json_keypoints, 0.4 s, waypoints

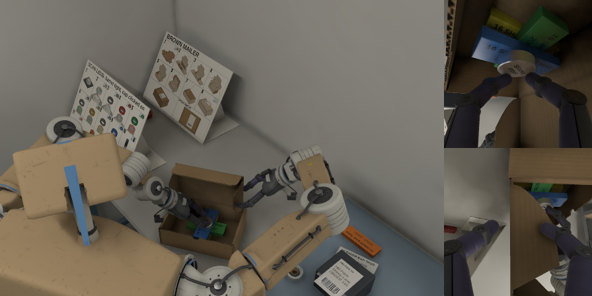R 491 -197 946, -3 71 -70, -100 -4 0, 52, tips 0 -32 146, 0 36 147. L 425 -93 878, 41 -52 -75, 79 61 0, 16, tips 0 17 146, 0 -15 147. Base. Camera -477 -459 1983, 72 25 -65, 32 -95 0
{"right": {"points": [495.6, -281.9, 1029.9, 527.5, -194.9, 945.5, 455.5, -198.1, 945.9], "thumb": [0.0, -32.2, 146.3], "index": [0.0, 36.5, 146.6]}, "left": {"points": [376.7, -30.1, 967.9, 439.5, -81.6, 877.8, 411.2, -103.5, 877.7], "thumb": [0.0, 17.1, 146.4], "index": [0.0, -15.2, 146.9]}, "base": [0.0, 0.0, 0.000]}

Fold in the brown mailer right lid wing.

{"right": {"points": [499.3, -255.4, 1029.6, 525.7, -169.6, 944.7, 466.9, -171.4, 945.1], "thumb": [0.0, -23.6, 146.3], "index": [0.0, 32.5, 146.6]}, "left": {"points": [377.8, -30.1, 956.6, 444.5, -74.9, 864.1, 405.9, -105.1, 864.0], "thumb": [0.0, 23.6, 148.5], "index": [0.0, -21.7, 149.4]}, "base": [-0.6, -0.2, -0.001]}
